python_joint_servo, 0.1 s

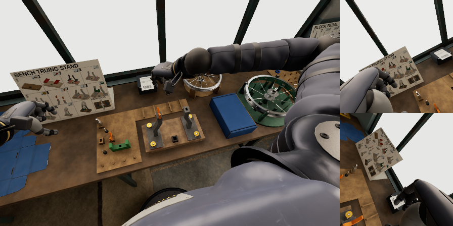R joints 79 66 -92 129 44 -51 51, 491 -184 334, 15 4 -99, 89 44 15, 28, tips 16 14 125, 15 70 126, 6 43 74, -10 40 66, -22 39 59. L joints 66 69 -74 132 42 -57 68, 490 188 364, 16 -22 -96, -97 14 -19, 35, tips 15 -13 124, 15 -81 125, 6 -43 74, -10 -40 66, -21 -39 59. Torso joints 826. Base. Head -27 57. Camera 113 -33 774, 49 -25 -84, -45 -89 0
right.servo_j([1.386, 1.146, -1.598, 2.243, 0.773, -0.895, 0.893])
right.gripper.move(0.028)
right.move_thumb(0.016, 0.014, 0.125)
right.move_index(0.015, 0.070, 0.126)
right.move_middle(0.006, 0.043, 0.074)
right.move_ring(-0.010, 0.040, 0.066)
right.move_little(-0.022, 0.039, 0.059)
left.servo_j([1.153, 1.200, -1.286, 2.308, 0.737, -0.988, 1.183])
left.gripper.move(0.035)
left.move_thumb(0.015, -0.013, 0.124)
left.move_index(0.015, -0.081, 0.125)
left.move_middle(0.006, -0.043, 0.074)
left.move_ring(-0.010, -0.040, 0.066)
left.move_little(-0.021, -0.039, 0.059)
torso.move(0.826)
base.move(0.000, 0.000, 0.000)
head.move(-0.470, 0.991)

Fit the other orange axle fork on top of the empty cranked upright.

right.servo_j([1.350, 0.994, -1.622, 2.142, 0.785, -0.844, 0.797])
right.gripper.move(0.017)
right.move_thumb(0.016, 0.024, 0.125)
right.move_index(0.015, 0.065, 0.126)
right.move_middle(0.006, 0.043, 0.075)
right.move_little(-0.021, 0.039, 0.058)
left.servo_j([1.203, 1.264, -1.284, 2.290, 0.800, -0.989, 0.975])
left.move_index(0.015, -0.082, 0.125)
left.move_middle(0.006, -0.044, 0.074)
head.move(-0.468, 0.991)
